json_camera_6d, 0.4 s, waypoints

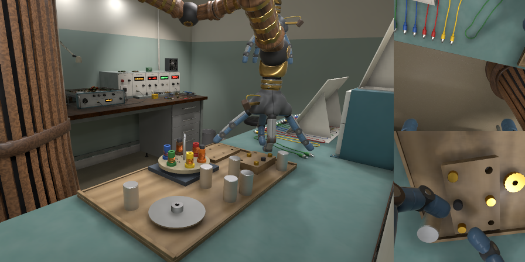R 206 52 802, -4 96 26, 6 -26 96, 38, tips 0 -29 163, 146 0 157, 0 29 163, -137 0 165. L 303 -302 1108, -3 96 26, 31 26 -91, 195, tips 0 110 179, 110 0 179, 0 -110 179, -110 0 179. Camera 330, 3 -96 -26
{"right": {"position": [0.206, 0.052, 0.802], "rotation": [-0.997, -0.052, 0.050, 0.062, -0.262, 0.963], "gripper": 0.038, "thumb": [0.000, -0.029, 0.163], "index": [0.146, 0.000, 0.157], "middle": [0.000, 0.029, 0.163], "ring": [-0.137, 0.000, 0.165]}, "left": {"position": [0.303, -0.302, 1.108], "rotation": [0.950, -0.056, 0.307, 0.311, 0.260, -0.914], "gripper": 0.195, "thumb": [0.000, 0.110, 0.179], "index": [0.110, 0.000, 0.179], "middle": [0.000, -0.110, 0.179], "ring": [-0.110, 0.000, 0.179]}}

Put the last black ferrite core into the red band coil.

{"right": {"position": [0.206, 0.056, 0.803], "rotation": [-0.998, -0.045, 0.053, 0.063, -0.261, 0.963], "gripper": 0.037, "thumb": [0.000, -0.029, 0.163], "index": [0.146, 0.000, 0.157], "middle": [0.000, 0.028, 0.163], "ring": [-0.143, 0.000, 0.160]}, "left": {"position": [0.303, -0.302, 1.108], "rotation": [0.950, -0.055, 0.307, 0.311, 0.260, -0.914], "gripper": 0.195, "thumb": [0.000, 0.110, 0.179], "index": [0.110, 0.000, 0.179], "middle": [0.000, -0.110, 0.179], "ring": [-0.110, 0.000, 0.179]}}
